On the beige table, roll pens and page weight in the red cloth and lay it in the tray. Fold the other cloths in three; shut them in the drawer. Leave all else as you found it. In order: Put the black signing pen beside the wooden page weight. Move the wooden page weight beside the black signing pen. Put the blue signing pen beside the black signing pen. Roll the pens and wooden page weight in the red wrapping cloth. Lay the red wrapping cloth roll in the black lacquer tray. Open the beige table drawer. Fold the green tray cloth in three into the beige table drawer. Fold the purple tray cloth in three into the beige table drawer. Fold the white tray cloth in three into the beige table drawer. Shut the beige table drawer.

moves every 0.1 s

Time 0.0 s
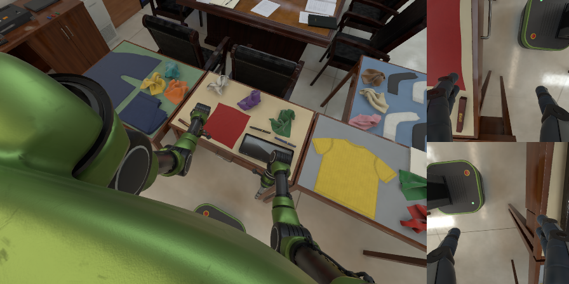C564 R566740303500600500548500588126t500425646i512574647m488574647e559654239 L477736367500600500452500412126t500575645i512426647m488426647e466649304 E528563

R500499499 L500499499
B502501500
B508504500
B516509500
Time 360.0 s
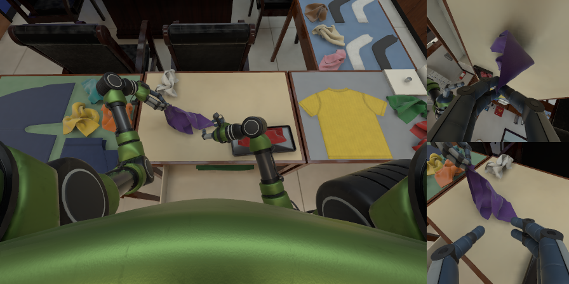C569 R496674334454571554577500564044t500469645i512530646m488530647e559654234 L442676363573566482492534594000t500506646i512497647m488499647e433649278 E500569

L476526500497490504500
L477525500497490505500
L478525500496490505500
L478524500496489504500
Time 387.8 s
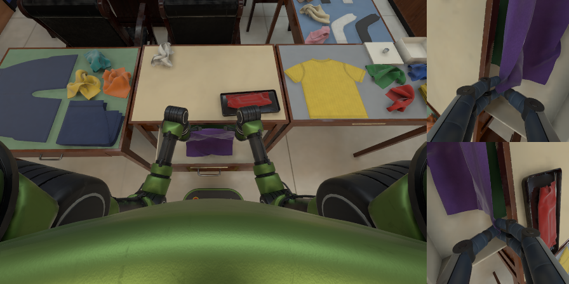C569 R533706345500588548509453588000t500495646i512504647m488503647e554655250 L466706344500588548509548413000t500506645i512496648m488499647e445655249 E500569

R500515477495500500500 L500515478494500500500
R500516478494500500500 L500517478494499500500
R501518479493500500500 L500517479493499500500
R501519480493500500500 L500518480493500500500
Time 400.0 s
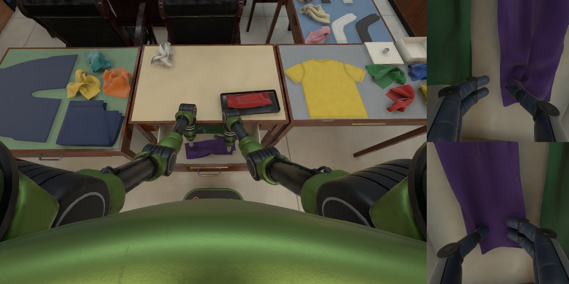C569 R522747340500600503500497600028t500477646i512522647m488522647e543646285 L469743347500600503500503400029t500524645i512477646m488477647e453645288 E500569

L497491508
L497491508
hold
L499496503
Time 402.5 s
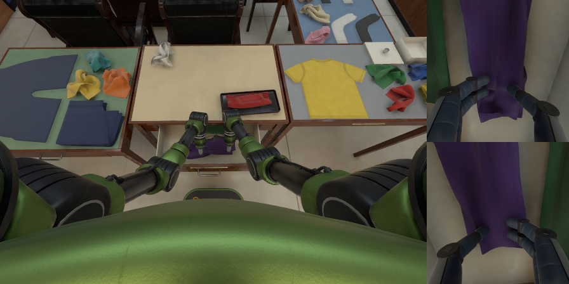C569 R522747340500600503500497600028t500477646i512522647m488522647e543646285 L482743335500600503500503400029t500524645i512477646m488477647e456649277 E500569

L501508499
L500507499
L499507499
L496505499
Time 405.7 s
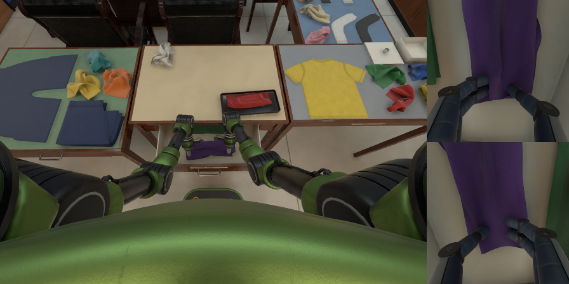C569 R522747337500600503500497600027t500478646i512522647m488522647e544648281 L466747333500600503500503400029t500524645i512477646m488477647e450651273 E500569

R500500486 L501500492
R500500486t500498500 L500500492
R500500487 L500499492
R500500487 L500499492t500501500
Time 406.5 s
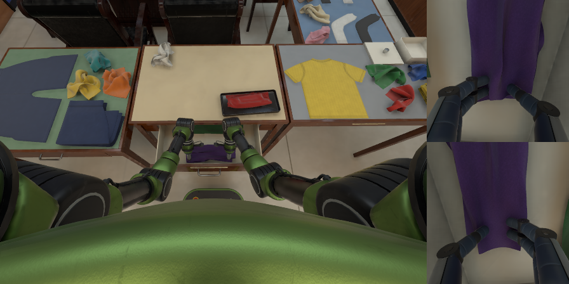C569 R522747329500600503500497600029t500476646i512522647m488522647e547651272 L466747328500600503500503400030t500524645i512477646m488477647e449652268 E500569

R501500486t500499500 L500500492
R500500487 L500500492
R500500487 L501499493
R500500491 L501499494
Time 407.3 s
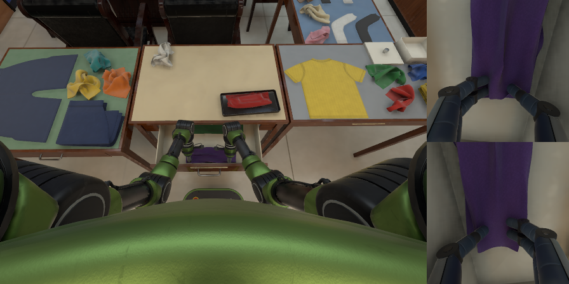C569 R522746323500600504500496600029t500476646i512522647m488522647e549653265 L466745326500600504500504400030t500524645i512477646m488477647e449653264 E500569

R500483503502500500500 L500484501502500500500
R500481504504500500500 L500481504504500500500
R500480506506500500500 L500480505507500500500
R500478508508500500500 L500478506508500500500
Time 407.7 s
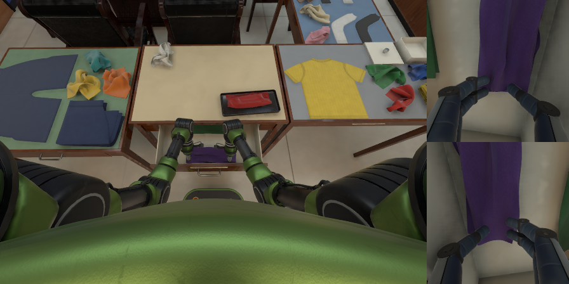C569 R522740325500600508500492600028t500477646i512522647m488522647e550653262 L466740327500600508500508400030t500524645i512477646m488477647e448654261 E500569

R500477509509500500500 L500477506509500500500
R500483506 L500483504
L500490502
hold
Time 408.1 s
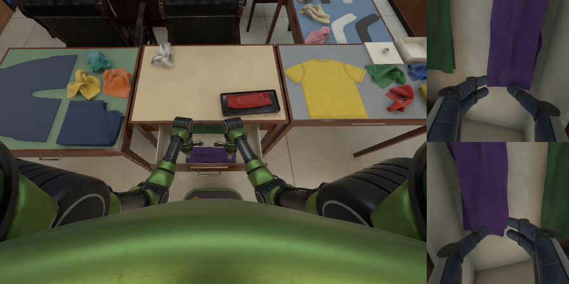C569 R522734328500599515500485599028t500477646i512522647m488522647e551654259 L466734329500599515500515401030t500524645i512477646m488477647e447654257 E500569

hold
hold
hold
R501485501505500500500t500492500i500508500m500508500 L499486501505500500500t500508500i500492500m500492500
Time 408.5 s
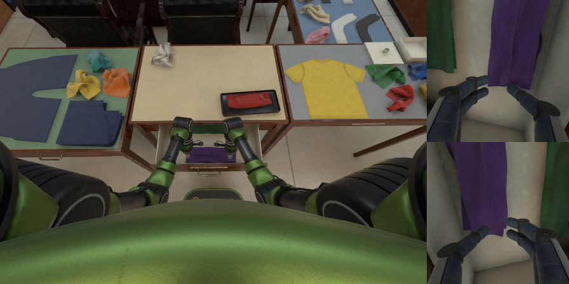C569 R522734328500599515500485599028t500477646i512522647m488522647e551654258 L466734329500599515500515401030t500524645i512477646m488477647e447654256 E500569

R501471504509500500500t500491500i500509500m500509500 L499472504510500500500
R502460505513500500500 L499461505513500500500
R502457505514500500500 L499457506514500500500
R502457506515500500500 L499456508514500501500
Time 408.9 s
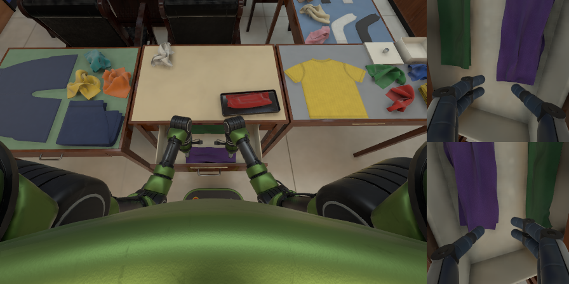C569 R522723330500596527500473596045t500468646i512531647m488530647e553655252 L466723331500596527500527404045t500532645i512470647m488470647e445655249 E500569

R502457508514500500500 L499456510514500501500
R503457510514500500500 L499457514514500500500
R504456512514500500500 L498457519514500500500
R505457513514500500500 L497457523514500500500
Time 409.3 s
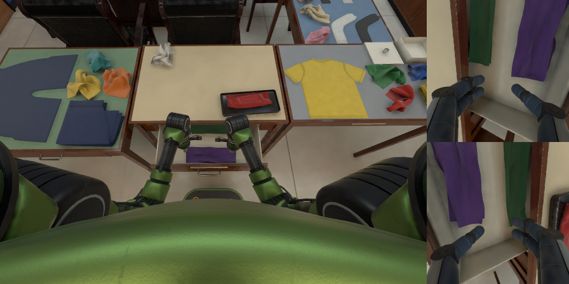C569 R523709333500591542500458591046t500468646i512531647m488531647e556655246 L465709336500591542500542409046t500532645i512469647m488469647e444655245 E500569

R506457514514500500500 L497457525513500500500
R506458515513500500500 L498458527513500500500
R506460516513500500500 L498460529513500500500
R506463517511500500500 L498464531512500500500
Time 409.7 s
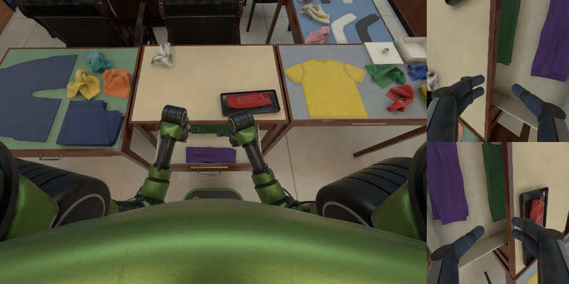C569 R525695339499584555500445584046t500468646i512531647m488531647e556655244 L465695345500584555500555416046t500532645i512469647m488469647e445655247 E500569

R507467518510500500500 L497468534510500500500
R507470518509500500500 L497472536508499500500
R507473519508500500500 L497474537507499501500
R507474519508500500500 L498476537507500501500
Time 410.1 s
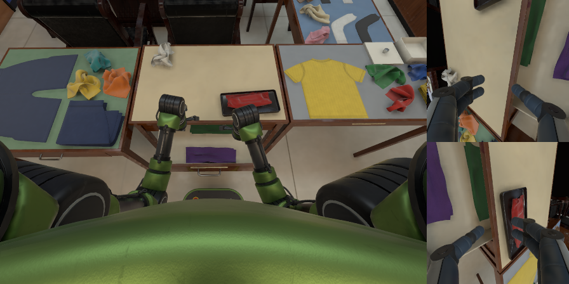C569 R527685345499577563500437577046t500468646i512531647m488531647e556655246 L464685357500578563501563422046t500532645i512469647m488469647e446654254 E500569

R507475519508501500500 L498476538507500500500
R507474519508501500500 L497476538507500500500
R507475518508500499500 L497477536507500500500
R505482512 L498483525
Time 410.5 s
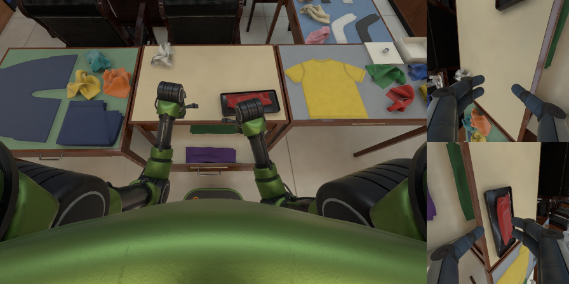C569 R530676352500572570500430572046t500468646i512531647m488531647e555655249 L463678370500573569500569427046t500532645i512469647m488469647e448653264 E500569

L499490513503500500500
hold
L500498500
R500499499
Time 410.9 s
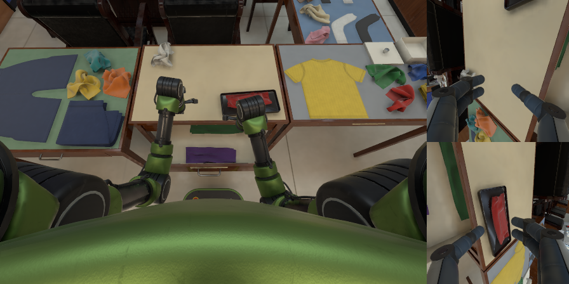C569 R530674353500570572499428570046t500468646i512531647m488531647e554655249 L463675373500571570500570429046t500532645i512469647m488469647e448653266 E500569

hold
B502501500
B510506500
B520512500
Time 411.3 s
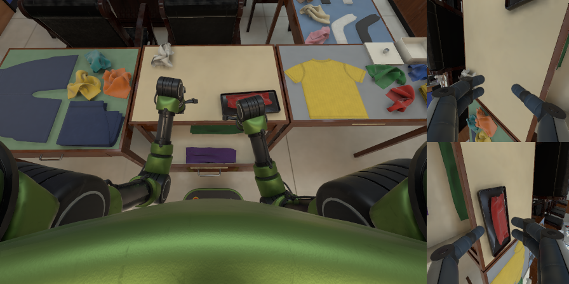C569 R530674354500570572499428570046t500468646i512531647m488531647e553655251 L462675374499571571500571429046t500532645i512469647m488469647e447653268 E500569

R498501502500500500500 B531518500
B540523500
B547528500
B552531500
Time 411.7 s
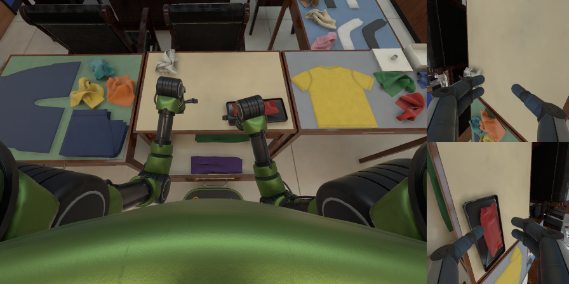C569 R530674354500570572499428570046t500468646i512531647m488531647e554655250 L462675374500571571500571429046t500532645i512469647m488469647e448653267 E500569

B555532500
B555532500
B554531500
B550529500
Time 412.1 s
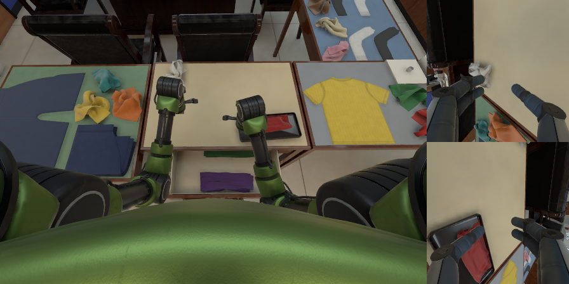C569 R530674353500570572499428570046t500468646i512531647m488531647e555655249 L463676373500571570501570429046t500532645i512469647m488469647e448653266 E500569

B545526500
B537522500
B528516500
B518510500
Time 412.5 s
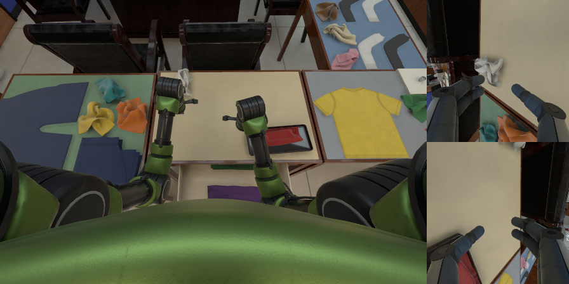C569 R531674352500570572499428570046t500468646i512531647m488531647e556655247 L463676372500571570501570429046t500532645i512469647m488469647e449653264 E500569

hold
hold
hold
hold
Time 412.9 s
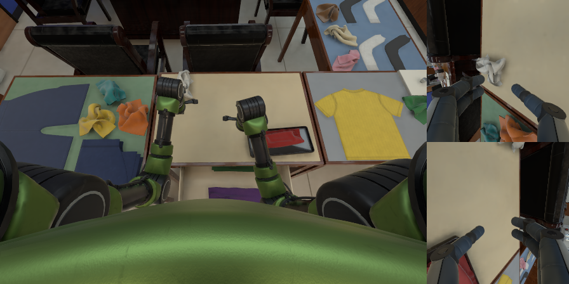C569 R530674353500569572499428569046t500468646i512531647m488531647e554655249 L463675373500571571500571429046t500532645i512469647m488469647e448653266 E500569

hold
hold
hold
hold
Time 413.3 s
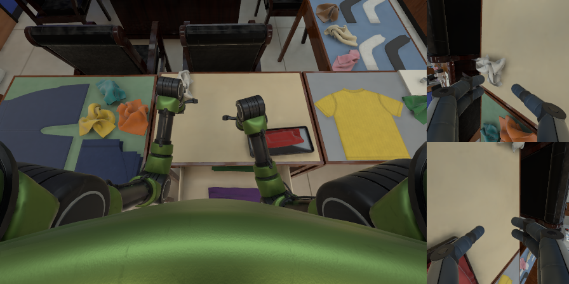C569 R530674354500570572499428570046t500468646i512531647m488531647e555655249 L463676373500571570501570429046t500532645i512469647m488469647e448653266 E500569

hold
hold
hold
hold
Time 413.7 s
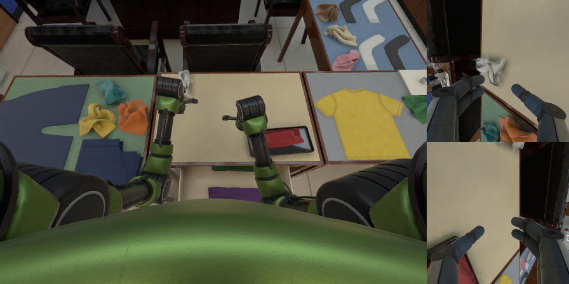C569 R530674354500570572499428570046t500468646i512531647m488531647e554655249 L463675373500571571500571429046t500532645i512469647m488469647e448653267 E500569

L496503509497501501500
L493507517495502502500
L491510525493503503500
L490512527492504503500
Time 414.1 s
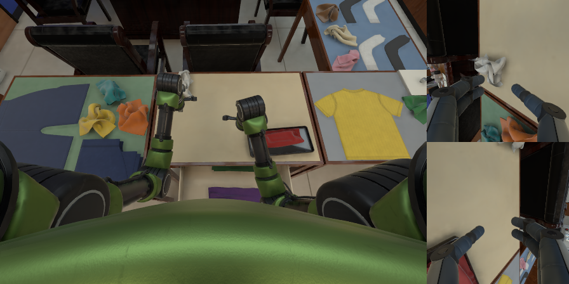C569 R530674354500570572499428570046t500468646i512531647m488531647e554655249 L461677378500574567498567426046t500532645i512469647m488469647e449651272 E500569

L490512527492504503500
L490512526492504503500
L491512524492504503500
L492513523491504503500
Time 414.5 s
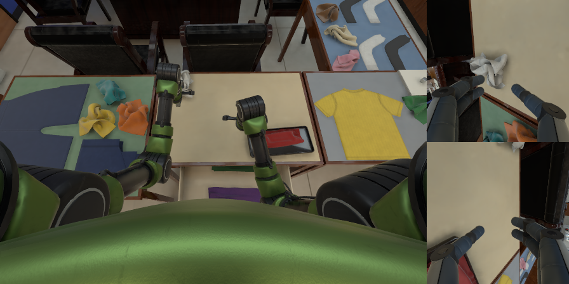C569 R530674353500570572499428570046t500468646i512531647m488531647e554655249 L458682387500580560492560420046t500532645i512469647m488469647e449647283 E500569

L493514522491504503500
L494514521491504503500
L494515520491505503500
L494514519492504503500
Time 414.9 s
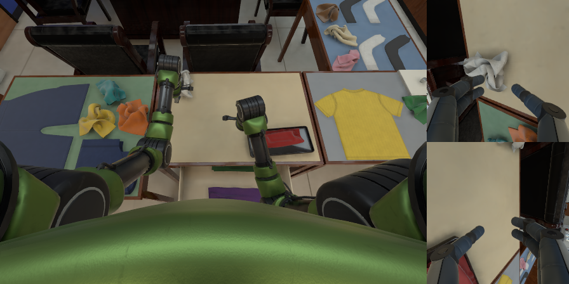C569 R530674353500570572499428570046t500468646i512531647m488531647e554655249 L456687394500586551486551415046t500532645i512469647m488469647e450642295 E500569

L495510513494503502500
hold
hold
L500499499
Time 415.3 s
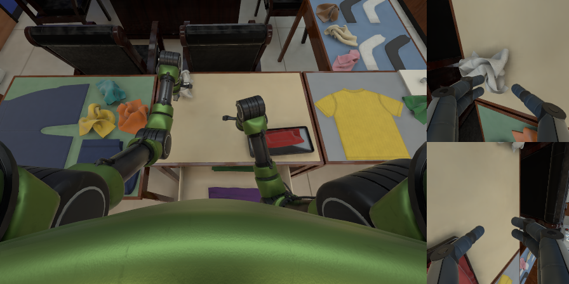C569 R530674353500570572499428570046t500468646i512531647m488531647e554655249 L454690397500588547483546413046t500532645i512469647m488469647e450638300 E500569

hold
hold
L496499498498512506500
L491498498495524512500
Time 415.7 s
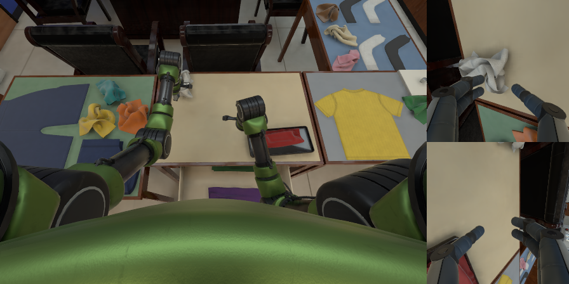C569 R530674353500570572499428570046t500468646i512531647m488531647e554655249 L454690397500589546480546413046t500532645i512469647m488469647e450638300 E500569

L487498497493534517500
L486498497493538518500
L487499497493539518500
L487500498493540517500
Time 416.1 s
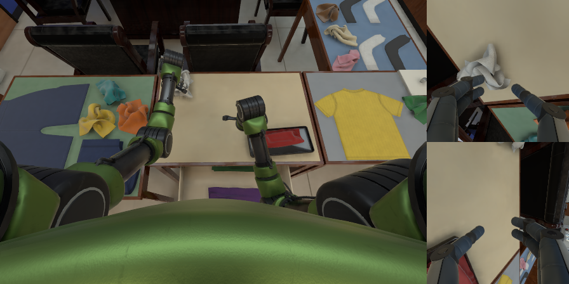C569 R530674353500570572499428570046t500468646i512531647m488531647e554655249 L450690396500592540440532427046t500532645i512469647m488469647e451637301 E500569

L488501499492540516500
L488501499492540515500
L488502500493540515500
L489503501493541514500
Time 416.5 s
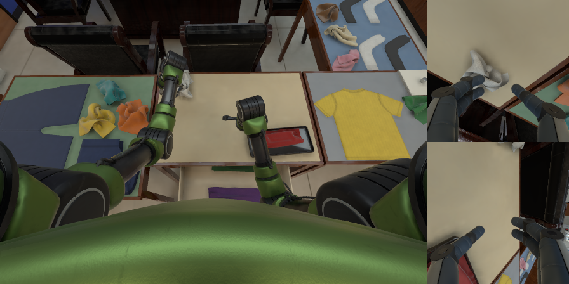C569 R530674353500570572499428570046t500468646i512531647m488531647e554655249 L446690396501595531409514460046t500532645i512469647m488469647e451638300 E500569

L489504502493541513500
L490504502493542512500
L490504503493542511500
L491505504493542510500
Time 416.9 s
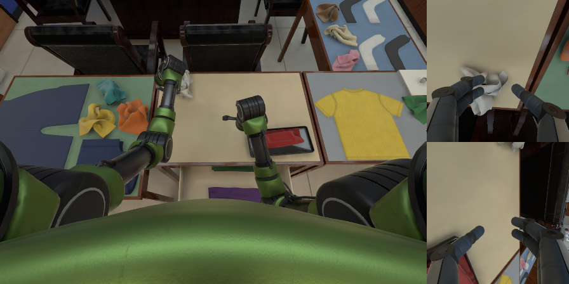C569 R530674353500570572499428570046t500468646i512531647m488531647e554655249 L443692397500597523400499506046t500532645i512469647m488469647e450640297 E500569

L491506505493542509500
L492507505493542508500
L492508506494542507500
L493508507494542506500
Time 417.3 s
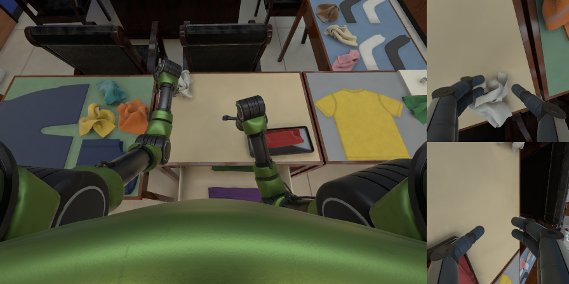C569 R530674353500570572499428570046t500468646i512531647m488531647e554655249 L440695399500599514415493552046t500532645i512469647m488469647e448641296 E500569

L493509507494543505500
L493510508493543504500
L494510509493543503500
L494510510494540502500
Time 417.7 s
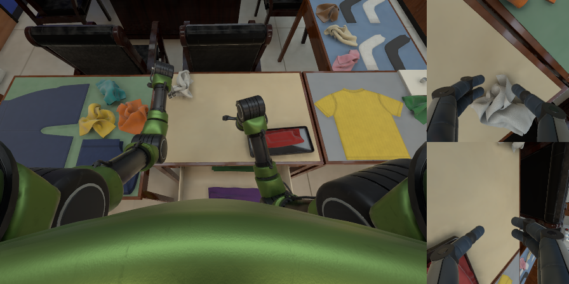C569 R530674353500570572499428570046t500468646i512531647m488531647e554655249 L438698402500600505450496586046t500532645i512469647m488469647e446640297 E500569

L496507507496529501500
hold
L499500501500507500500
hold
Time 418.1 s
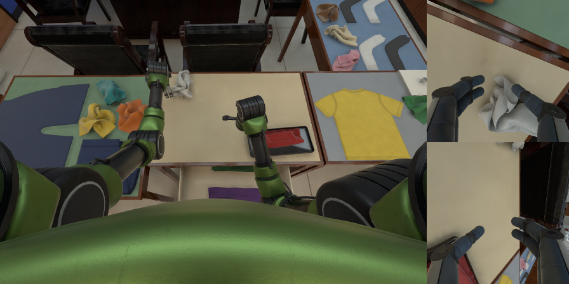C569 R530674353500570572499428570046t500468646i512531647m488531647e555655249 L437700404500600501473499596046t500532645i512469647m488469647e444639299 E500569

hold
L500499499
hold
L500501501500498500500
L498504505499496500500
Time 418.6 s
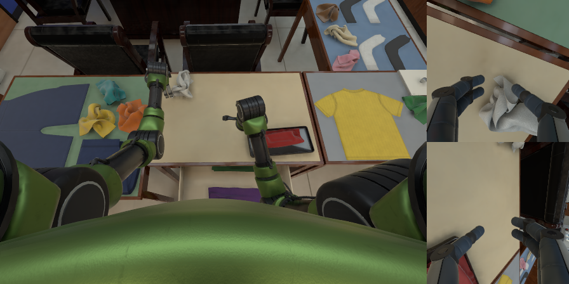C569 R530674353500570572499428570046t500468646i512531647m488531647e555655249 L437700404500600502474498596046t500532645i512469647m488469647e444639299 E500569

L497508510499494500500
L497510512499493500500
L497512511499494500500
L499513509
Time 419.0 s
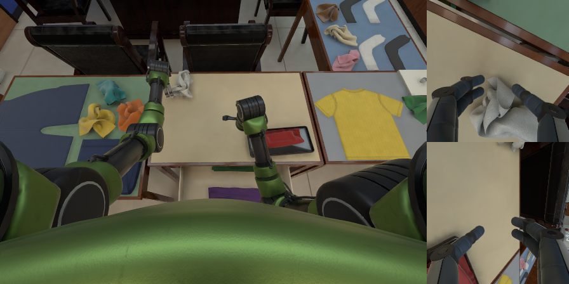C569 R530674353500570572499428570046t500468646i512531647m488531647e555655249 L436704407500600500467500594046t500532645i512469647m488469647e444635305 E500569

L500513507
L501514504
L501513502
L501511501
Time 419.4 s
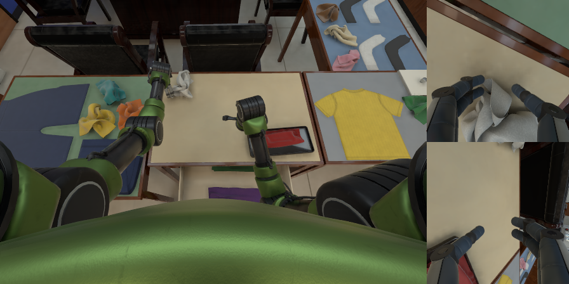C569 R530674353500570572499428570046t500468646i512531647m488531647e555655249 L436709410500600500466500594046t500532645i512469647m488469647e444631309 E500569

L501509501
L501508499
L501506499t500498500i500501500m500502500
L501503497t500494499i500505499m500505499
